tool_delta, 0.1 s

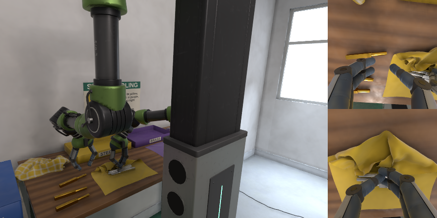R -203 473 880, 0 100 0, 75 0 66, 0, tips 0 -3 144, 12 0 146, -12 0 146. L -341 437 800, 0 100 0, 75 0 67, 30, tips 0 24 146, 12 -23 147, -12 -23 147. Base. Camera 1344, 1 21 98, 100 -4 0

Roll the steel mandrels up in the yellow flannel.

R501501498t500522487i500481489m500480489 L500500500t500500500i500500500m500500500 B500500500
